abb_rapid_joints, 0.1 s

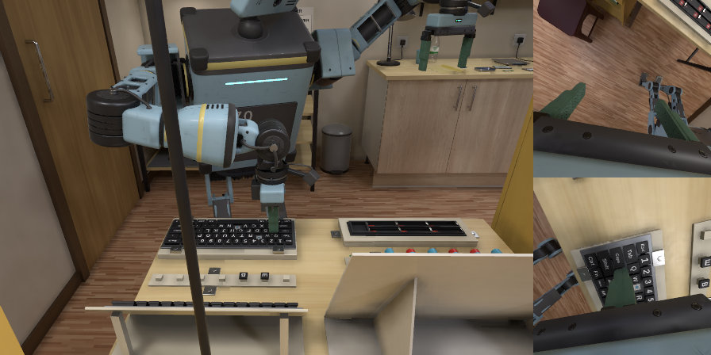R joints 116 21 -100 100 89 -80 7, 469 -48 889, 1 1 -100, 95 -30 0, 0. L joints 51 127 -7 113 129 -96 15, 302 466 1183, 0 0 -100, 0 -100 0, 110. Torso joints 417. Base. Camera 1113 -234 1357, -86 23 -46, 27 96 -2
T_ROB_R: MoveAbsJ [116.1,20.7,-99.6,100.0,88.6,-80.1,6.9], vmax, fine, tool0;
T_ROB_R: g_MoveTo 0.0;
T_ROB_L: MoveAbsJ [51.0,126.6,-6.6,113.1,129.4,-96.0,14.7], vmax, fine, tool0;
T_ROB_L: g_MoveTo 110.0;
Set_torso [417.2];
Set_base [0.0,0.0,0.0];

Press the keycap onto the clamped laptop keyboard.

T_ROB_R: MoveAbsJ [115.4,20.4,-100.2,99.5,88.1,-79.8,6.8], vmax, fine, tool0;
T_ROB_L: MoveAbsJ [50.8,126.6,-6.4,113.0,129.4,-96.0,14.7], vmax, fine, tool0;
